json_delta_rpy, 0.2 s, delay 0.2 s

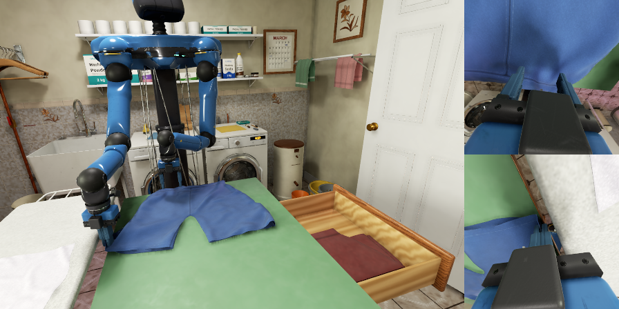R 625 -286 191, 0 0 -100, -27 -96 0, 3. L 329 -50 219, 3 -1 -100, -10 -99 0, 68. Base. Camera 1378 -78 697, -90 29 -32, 32 95 -4

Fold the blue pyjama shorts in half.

{"right": {"position": {"x": 6.1, "y": 12.4, "z": 0.1}, "grip": 0.01}, "base": {"forward": -6.5, "left": -12.1, "turn_left": 0.0}}
